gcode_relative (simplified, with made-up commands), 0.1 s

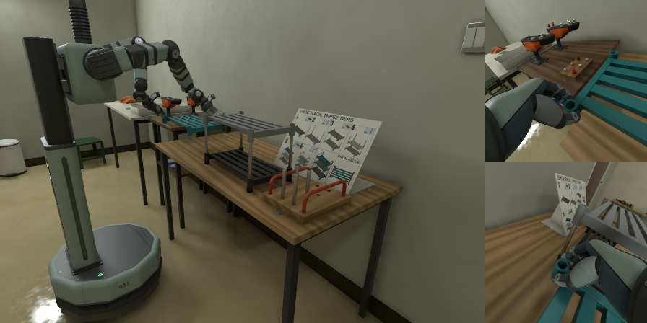R 621 -199 860, 49 2 -87, 5 -100 0, 17, tips 13 22 104, 20 51 105, 6 51 105, -8 36 47. L 457 193 864, 47 -29 -84, -52 -85 1, 18, tips 13 -22 104, 20 -54 105, 6 -51 106, -8 -36 47. Base. Camera -204 -1352 1147, 60 73 -33, 77 -64 1

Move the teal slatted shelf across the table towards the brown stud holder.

T1 G91 G1 X-1.2 Y1.1 Z-21.0 A0.0 B0.0 C0.0 S1.5
T2 G91 G1 X0.4 Y0.7 Z-21.3 A0.0 B0.0 C0.0 S3.0
